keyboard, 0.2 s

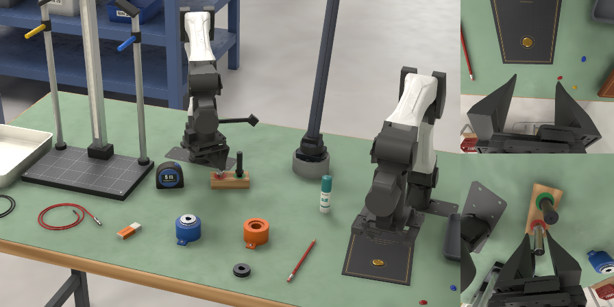R -26 984 1730, -1 100 -1, 46 -1 -89, 32. L 340 934 1328, 3 100 2, 90 -2 -43, 75. Camera 1047, 0 48 88, 100 0 0

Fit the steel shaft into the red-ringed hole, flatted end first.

R> r9
